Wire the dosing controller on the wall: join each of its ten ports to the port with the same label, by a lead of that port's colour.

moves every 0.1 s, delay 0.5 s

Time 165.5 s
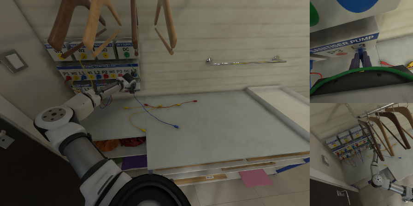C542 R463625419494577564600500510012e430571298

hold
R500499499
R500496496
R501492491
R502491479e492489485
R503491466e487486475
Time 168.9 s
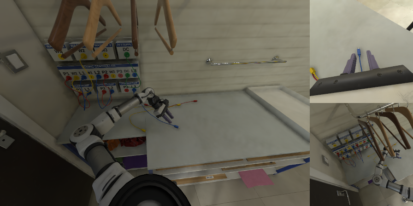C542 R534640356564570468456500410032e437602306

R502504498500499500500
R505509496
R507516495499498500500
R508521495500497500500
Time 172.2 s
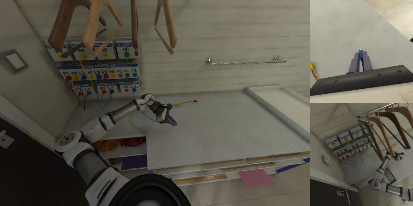C542 R533635348570571488480503402012e427600292

R457467509503469501500e495459457
R457468510503469502500
R457468513503469503500
R457470519502469503500
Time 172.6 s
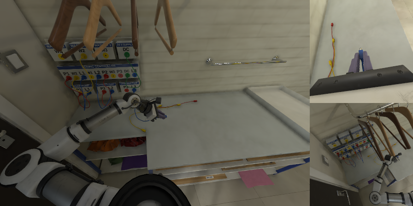C542 R516621351567571523524508403012e416589271

R458472525502469503500e512454495
R462476532502470504500e511465512
R468481540502470504500e507487535
R474488548501469504500e508499556
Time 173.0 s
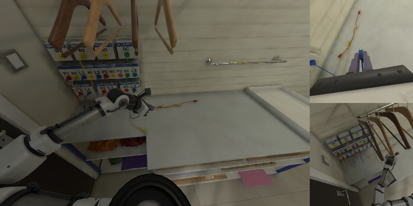C542 R498607354548570553563514424012e413572253

R481495554501469504500e513504569
R487498558501473503500e521500571
R490500563500480503500e526497565
R491501562500487502500e526500555
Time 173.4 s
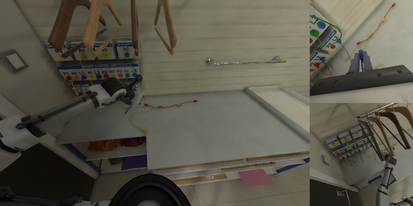C542 R482596362521570568587518454012e417555250

R494502556e523505544
R496502544e517506531
R497502530
R499502516
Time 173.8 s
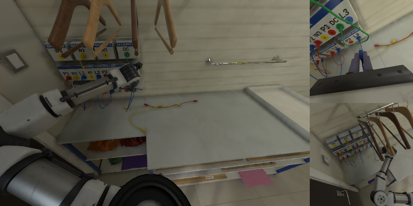C542 R473591383487569571597524494012e422555275

R500503506
hold
hold
hold
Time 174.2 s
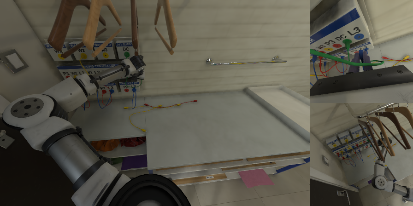C542 R469591409475569568596525510012e432556294

hold
hold
hold
R501501501
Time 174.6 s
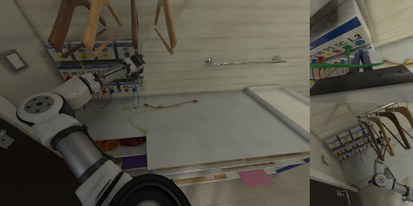C542 R468592413475568568596526510012e433557297

hold
R500500500
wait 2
R500498506
R500497511
